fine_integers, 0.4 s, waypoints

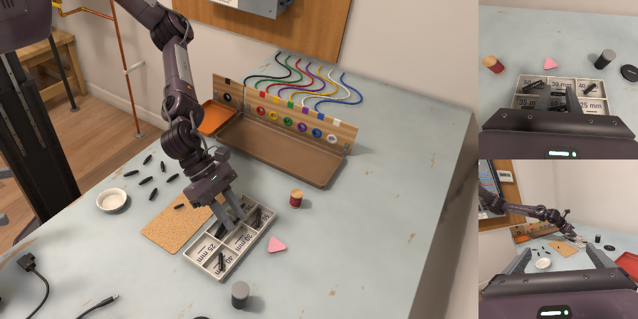R 396 -147 965, 39 92 -8, 92 -39 1, 110. L 651 192 830, 70 9 -71, 13 -99 0, 29. Camera 984 -156 1455, -50 53 -68, 71 71 3
39610,-14656,96465,-15617,-10470,-14576,11000,65090,19186,82963,-28539,-1828,-11819,2872

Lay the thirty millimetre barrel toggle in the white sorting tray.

39554,-14640,96540,-15611,-10488,-14586,11000,67122,18388,82247,-28494,-1887,-11870,47
